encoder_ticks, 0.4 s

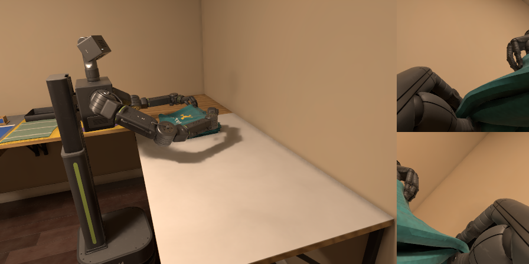R joints 55 29 -52 61 142 -40 -88, 674 -75 116, 37 69 -63, 30 55 78, 3, tips 12 28 106, 18 43 106, 3 44 108, -11 40 103, -24 40 92. L joints 48 33 -33 59 132 -54 -85, 667 178 116, 39 -68 -62, -32 54 -78, 3, tips 15 -29 106, 18 -45 106, 7 -43 107, -11 -41 103, -23 -40 92. Torso joints 675. Base. Camera 48 -1414 601, 35 86 -37, 92 -39 -5
2669,2381,1459,2747,3659,1593,1051,3,12,28,106,18,43,106,3,44,108,-11,40,103,-24,40,92,2591,2428,1667,2716,3544,1438,1085,3,15,-29,106,18,-45,106,7,-43,107,-11,-41,103,-23,-40,92,675,0,0,2048

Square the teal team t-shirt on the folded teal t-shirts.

2641,2334,1524,2682,3627,1555,1014,0,17,65,87,16,25,97,5,30,101,-11,38,103,-23,40,92,2593,2394,1683,2647,3555,1411,1030,0,17,-66,87,16,-24,97,4,-31,100,-10,-39,102,-23,-41,92,675,0,0,2048
